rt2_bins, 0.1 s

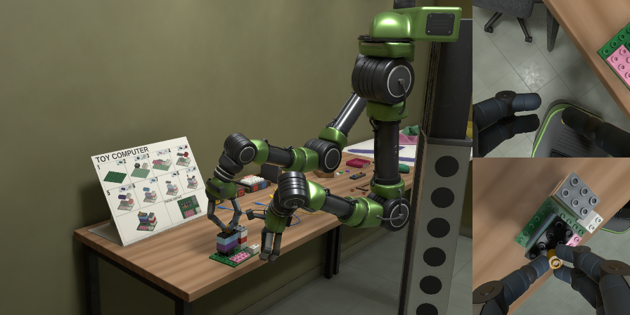R 484 253 106, -14 -6 -99, -92 -37 16, 3, tips 0 -10 145, 12 12 147, -12 9 146. L 352 346 67, 23 7 -97, 33 -94 1, 19, tips 0 19 129, 12 -18 130, -12 -18 130. Base. Camera 139 1563 672, 23 -94 -26, -97 -24 2

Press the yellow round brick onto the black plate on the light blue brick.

0 128 128 128 128 128 128 255 128 128 128 128 128 128 128 128 128 128 128 128 128 128 128 216 128 128 128 128 128 128 128 128 128 128 128 128
